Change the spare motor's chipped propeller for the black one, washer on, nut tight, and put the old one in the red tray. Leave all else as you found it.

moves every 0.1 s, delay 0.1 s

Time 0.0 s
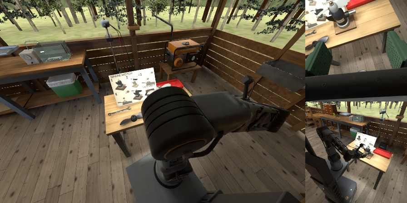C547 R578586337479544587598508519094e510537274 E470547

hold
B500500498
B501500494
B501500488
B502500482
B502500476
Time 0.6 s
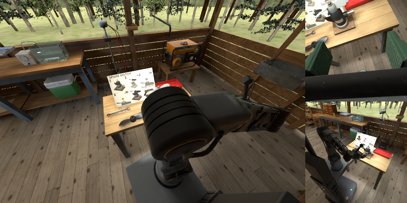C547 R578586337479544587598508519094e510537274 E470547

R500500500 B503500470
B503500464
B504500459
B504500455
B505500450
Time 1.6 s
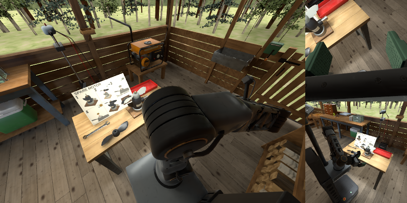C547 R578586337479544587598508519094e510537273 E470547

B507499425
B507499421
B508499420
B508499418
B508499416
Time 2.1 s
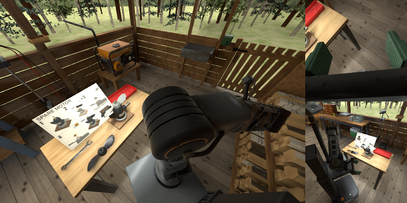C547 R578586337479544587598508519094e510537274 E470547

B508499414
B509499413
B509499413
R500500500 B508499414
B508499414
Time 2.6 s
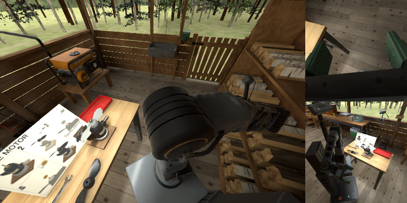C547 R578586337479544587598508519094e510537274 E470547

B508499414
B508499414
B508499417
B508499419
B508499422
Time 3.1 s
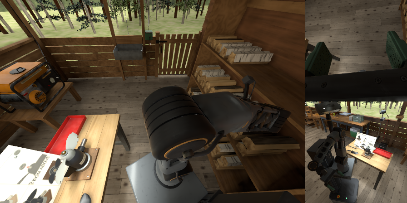C547 R578586336479544587598508519094e510537274 E470547

B507499423
B507499426
B507499430
B506499435
B505499439
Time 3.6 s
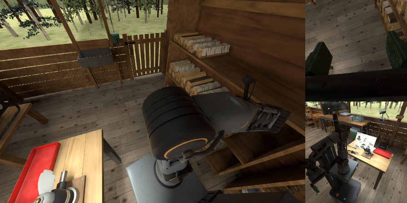C547 R578586336479544587598508519094e510537274 E470547

B505499442
B505499447
B505499452
R500500500 B504499457
B503499462
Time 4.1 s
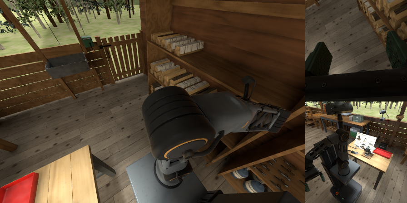C547 R578586336479544587598508519094e510537273 E470547

B503499467
B503500473
R499500501 B502500478
B501500485
B500500490
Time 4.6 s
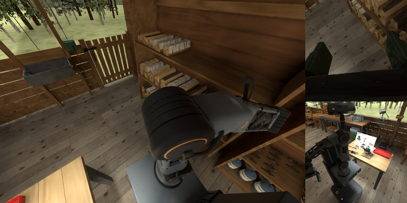C547 R578586337479544587598508519094e510537274 E470547

hold
B501500502
B503500510
B504500519
B506500527
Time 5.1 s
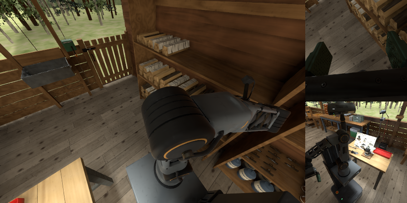C547 R578586337479544587598508519094e510537274 E470547

R499500500 B508500533
R499500501 B510500540
B511500546
B512500552
B514500558
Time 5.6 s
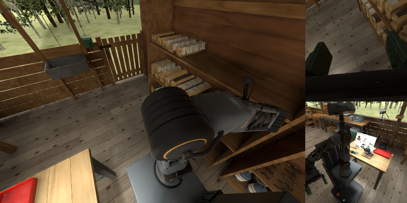C547 R578586337479544587598508519094e510537274 E470547

B515501565
R499500501 B517501571
B518501574
B519501577
B519501582
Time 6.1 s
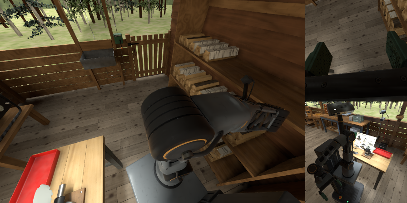C547 R577586337479544587598508519094e511537273 E470547

B520502585
B521502587
B521502588
B521502588
B522502589
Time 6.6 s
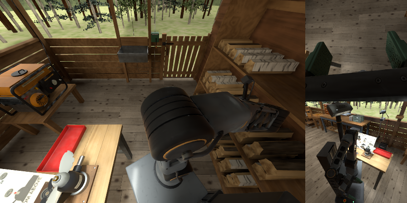C547 R577586337479544587598508519094e511537273 E470547

B522502588
B521502587
B520502585
B520502582
B520502579
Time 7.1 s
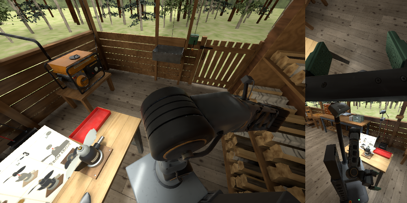C547 R577586337479544587598508519094e510537274 E470547

B519502575
B517502571
B516502566
B515502559
B514501554
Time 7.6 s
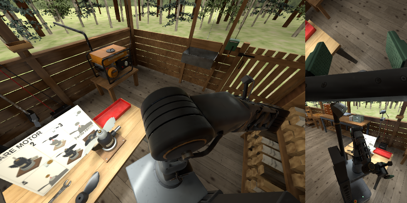C547 R577586337479544587598508519094e510537274 E470547

B512501547
B510501542
B509501536
B508501530
B506501522
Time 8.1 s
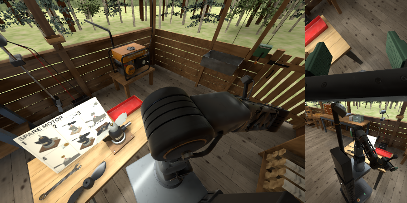C547 R577586337479544587598508519094e510537274 E470547

R501500499 B503501515
B502501508
hold
hold
hold
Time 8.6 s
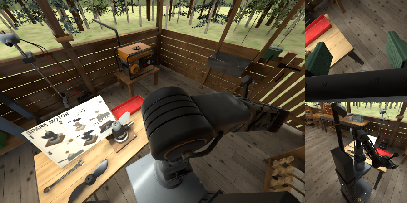C547 R578586337479544587598508519094e510537274 E470547

hold
hold
B500500500 E502500
E518502
E547506
E582511
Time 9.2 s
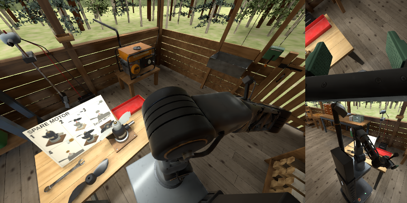C547 R585586331485544588599508512094e513537273 E474547

E611515
E626517
E624517
E606514
E572510
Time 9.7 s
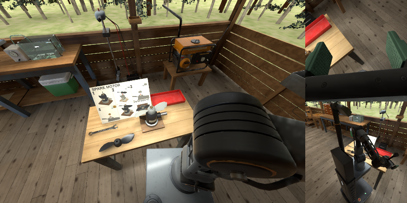C551 R625584273534544583590508458094e534536261 E506552

hold
hold
hold
hold
hold
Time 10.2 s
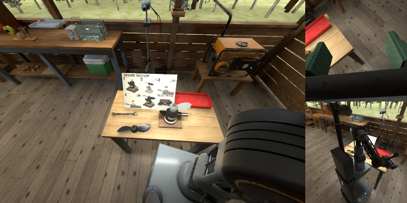C553 R631584249549544575581508442094e539535255 E517553

hold
R500500502
R500500510501498502500
R500501521501495504500
R499502535501491505500
R497502547501489506500
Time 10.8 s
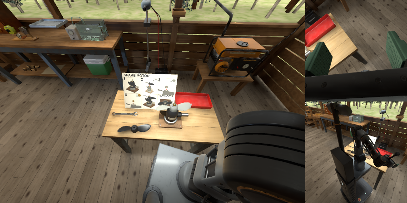C553 R631584261539546580585514450094e538535254 E517553

R493503555499487506500
R488504557496487505500
R484505557494487503500
R480505556493487501497
R476506553493487499500
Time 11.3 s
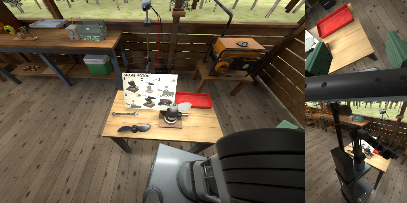C553 R624587291516556581594516470094e535535248 E517553

R472506551493487498494
R467507549493487497500
R465507547494486495500
R461508545496485495500
R458508542498485495495
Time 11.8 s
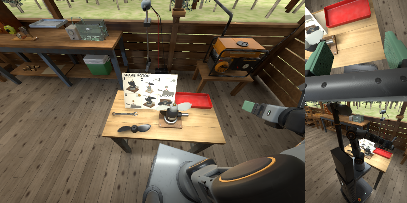C553 R608591314502564577599508491088e534536240 E517553

R456509539499485495500
R453509537500485495500
R451510534501485496500
R450511531501484497496
R449512529501483498500
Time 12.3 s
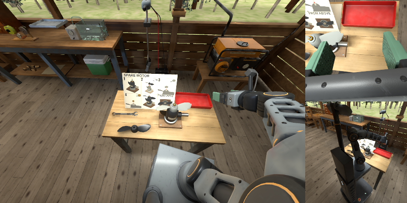C553 R581597336484565574598499522079e539536235 E517553

R447512527501483499500
R445512524501483500500
R445513522501483500495
R445514520501483500500
R444515518500483500500
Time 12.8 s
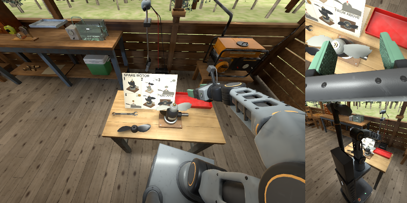C553 R551604348463565567586497551074e547534241 E517553

R444515516500483500500
R444516515500484499496
R445517513499485498500
R444518511498485497500
R444520510497485495500
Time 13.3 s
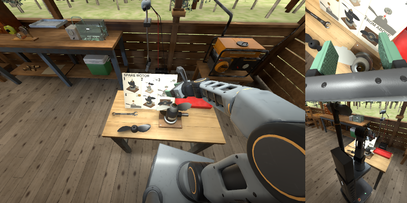C553 R525612356449567554570496571070e550534257 E517553

R445521508496485493500
R446522506494485490500
R446523505493486488500
R447524505493486487500
R448526503493486485500
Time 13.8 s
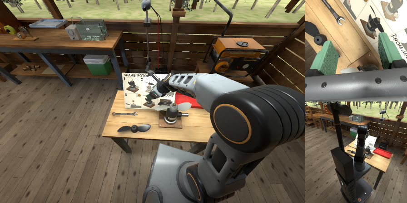C553 R493625360454584529545494589070e541539275 E517553

R449527502493486484500
R450529501493487483500
R452530500493487482500
R453532500494487482500
R455535499495488483500
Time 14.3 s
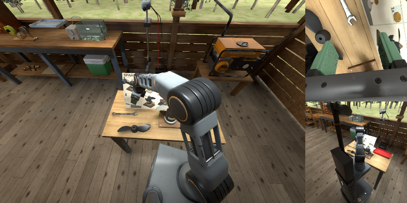C553 R469640361477597510522496597070e521554292 E517553

R458537498495489484500
R461540498496489486500
R464543498497490489500
R471545498498494493500
R478543499
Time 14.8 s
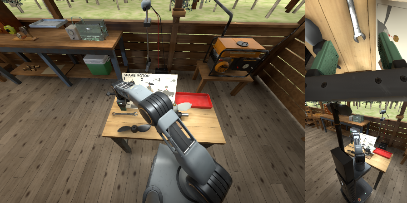C553 R448664360500600500504500600070e502581301 E517553

R487534499
R494524500
R498511500
R499503500500500500500
hold
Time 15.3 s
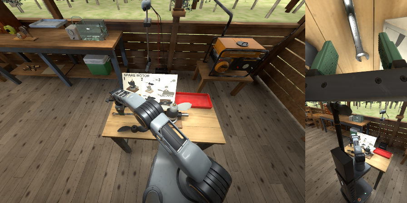C553 R446673360500600500504500600070e498590303 E517553

hold
R500506500500500500480
R499513500500500500466
R498519499
R498521499
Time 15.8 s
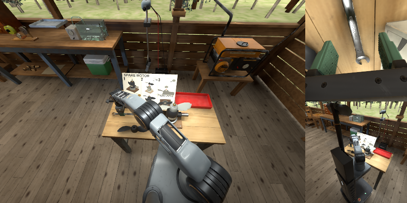C553 R445679360500600500504500600057e497593303 E517553

R499520500
R500518500
R501513500
R501508500
R500504500
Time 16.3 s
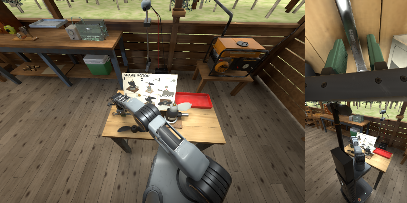C553 R445686360500600500504500600036e496599304 E517553

hold
R500500500
hold
R500500500500499500464
hold
hold
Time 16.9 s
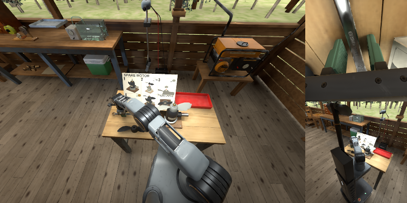C553 R445687360500600500503500600033e496599304 E517553

hold
hold
hold
hold
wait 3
R501492500
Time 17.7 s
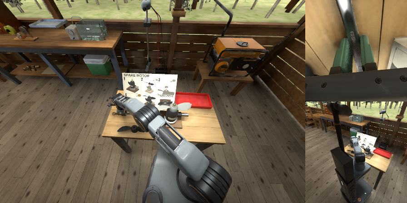C553 R445687360500600500503500600017e496599304 E517553

R501482500500501500500
R502470499500503501500
R504462499500505500500
R510454498500507500500
R515449497500509500500
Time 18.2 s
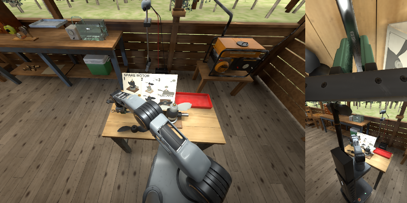C553 R446673359500600500508500600017e499586302 E517553

R521447495500512500500
R525448495500513499500
R529452496500514499500
R533454496499515500500
R537458496499516500500
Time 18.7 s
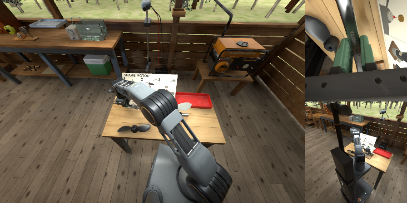C553 R459646357500600501531499595017e511563295 E517553

R541460497500517500500
R545464497500518499500
R547468498499518499500
R550474499499518500500
R551479501500518500500
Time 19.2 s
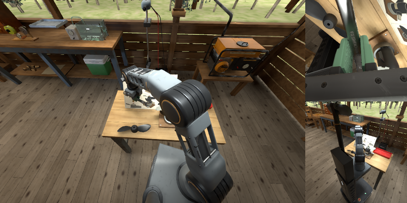C553 R485626355499600501562500578017e526548286 E517553

R551484502500517499500
R546490502499515499500
R536497503499510500500
R524502502500504500500
R512502501
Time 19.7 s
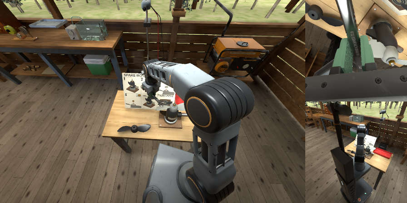C553 R505622355499600500578500563017e536543281 E517553

hold
hold
hold
R504505506
R510509513
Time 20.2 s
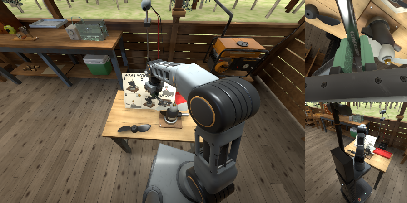C553 R507622356500600501578500563017e536543282 E517553

R517514520
R521517523500499500500
R519517519
R515514513
R512511504
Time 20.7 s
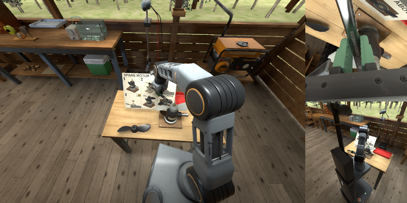C553 R516631365500600500577500564017e537548290 E517553

R509508498
R505504497
hold
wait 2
R502499498
R504499497
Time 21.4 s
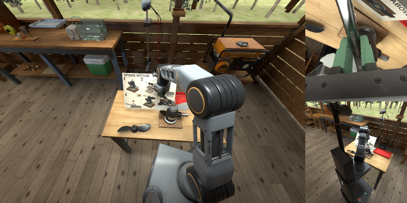C553 R519633365500600500577500564017e538547290 E517553

R505499497
R505500497
R505500497
R505499497500499499500
R505499497
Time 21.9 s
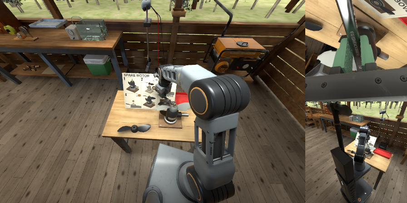C553 R522633363500600500577500564017e539546289 E517553

R504500498
R505500498
R505499497
R506499497
R508500495
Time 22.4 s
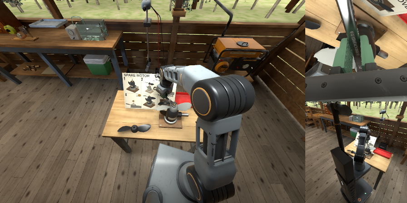C553 R523633362499600501577500564017e541545287 E517553

R509500494
R501500499499499499500
hold
hold
hold
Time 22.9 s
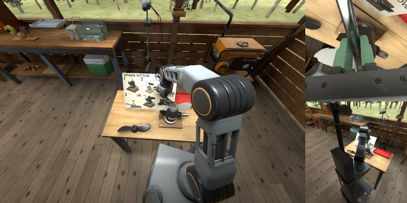C553 R523633362500600501577500563017e540545288 E517553

hold
hold
R498500495499494499500
R495500492499488499500
R494500490499486499500
R493500489499485500500
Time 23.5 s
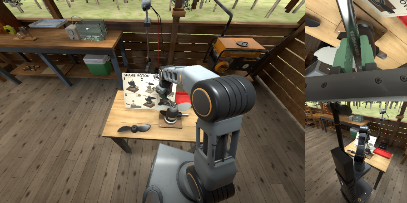C553 R521633361500600501572499570017e539545286 E517553

R493500487499483500500
R493500487499482500500
R494500486499483500500
R495500486499483499500
R496500486499484499500
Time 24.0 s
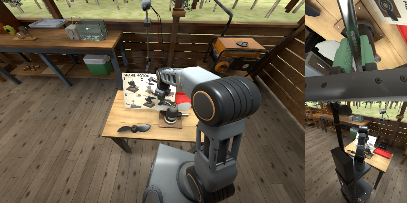C553 R517633355500600501549499587017e539543283 E517553

R497500487499485500500
R498500487499485500500
R499500487499485499500
R500500488500486499500
R500500489500488499500
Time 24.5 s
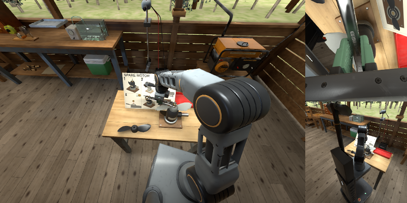C553 R515633349500600501524499597017e539541279 E517553

R501500493499493500500
hold
hold
R498500499500500499500
R494500498
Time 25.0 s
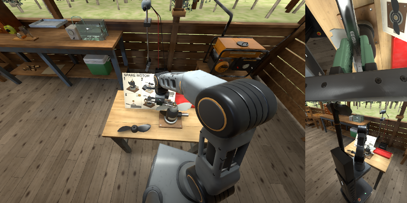C553 R515633347500600500518500598017e539541278 E517553

R490499498
R487499497
R485496497
R483492498
R478486504
